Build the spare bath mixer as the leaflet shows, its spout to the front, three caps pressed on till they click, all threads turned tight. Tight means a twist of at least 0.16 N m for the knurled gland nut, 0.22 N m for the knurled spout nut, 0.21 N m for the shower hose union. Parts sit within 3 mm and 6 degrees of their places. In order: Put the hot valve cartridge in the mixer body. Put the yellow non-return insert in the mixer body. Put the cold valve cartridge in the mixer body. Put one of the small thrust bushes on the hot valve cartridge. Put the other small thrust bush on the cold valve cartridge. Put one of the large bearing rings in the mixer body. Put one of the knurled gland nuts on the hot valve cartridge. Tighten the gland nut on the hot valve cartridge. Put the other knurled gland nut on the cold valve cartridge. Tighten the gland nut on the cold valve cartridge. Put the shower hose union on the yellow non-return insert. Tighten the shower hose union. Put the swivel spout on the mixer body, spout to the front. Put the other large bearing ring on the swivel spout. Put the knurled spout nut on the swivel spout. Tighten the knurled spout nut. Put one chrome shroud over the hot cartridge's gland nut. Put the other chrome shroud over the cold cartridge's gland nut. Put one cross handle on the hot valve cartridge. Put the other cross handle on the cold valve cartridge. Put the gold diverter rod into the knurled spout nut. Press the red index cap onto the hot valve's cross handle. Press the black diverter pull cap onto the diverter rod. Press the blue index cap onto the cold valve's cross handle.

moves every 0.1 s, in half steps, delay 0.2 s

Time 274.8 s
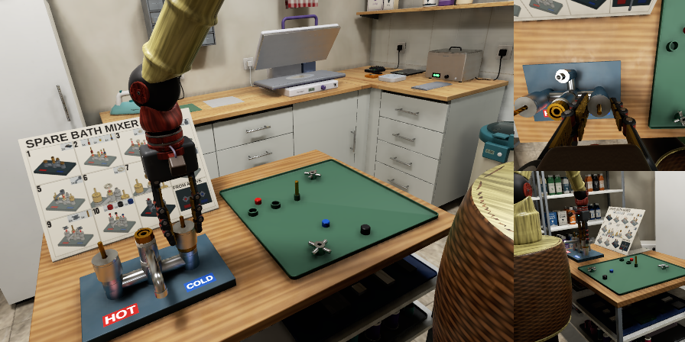C525 R459597383501600500589500546044e529452356

R502508500
R504504499500500500512
hold
R504496499
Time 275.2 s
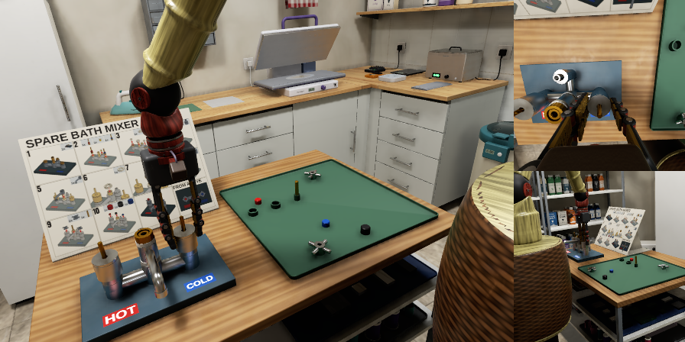C525 R459599383501600500589500546044e528453357

hold
hold
hold
hold
